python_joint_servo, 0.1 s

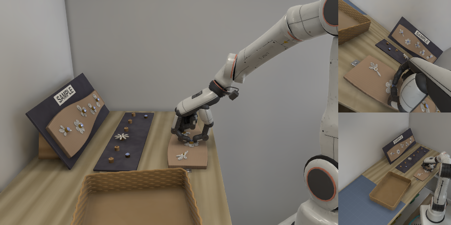R joints 102 1 122 33 55 -107, 96 -476 19, 2 -2 -100, 76 -65 3, 0, tips 25 50 153, 29 78 155, 9 64 89, -14 61 80, -32 59 73. Torso joints 321. Base. Camera 699 259 482, -54 -77 -35, -82 58 -1
arm.servo_j([1.775, 0.011, 2.130, 0.576, 0.965, -1.860])
arm.gripper.move(0.000)
arm.move_thumb(0.025, 0.050, 0.153)
arm.move_index(0.029, 0.078, 0.155)
arm.move_middle(0.009, 0.064, 0.089)
arm.move_ring(-0.014, 0.061, 0.080)
arm.move_little(-0.032, 0.059, 0.073)
torso.move(0.321)
base.move(0.000, 0.000, 0.000)

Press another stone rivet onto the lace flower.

arm.servo_j([1.774, 0.017, 2.139, 0.579, 0.962, -1.866])
arm.move_thumb(0.027, 0.068, 0.146)
arm.move_index(0.029, 0.062, 0.148)
arm.move_ring(-0.015, 0.060, 0.080)
arm.move_little(-0.030, 0.059, 0.073)
torso.move(0.320)
